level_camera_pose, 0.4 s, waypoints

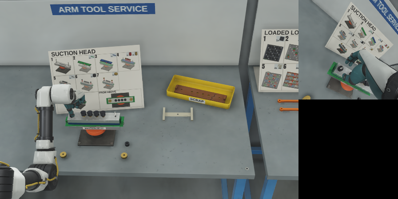R -381 1218 1182, 0 100 0, 7 0 100, 34, tips 15 23 124, 24 72 125, 6 72 125, -10 41 63, -21 39 57. Base. Camera 1379, -3 70 71, 100 5 0
R405804546500600500507500600034t500500500i500500500m500500500r500500500l500500500 B500500500

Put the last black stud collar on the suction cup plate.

R438794540499600499536501593034t500499500i500499500m501500500r500500503l500500502
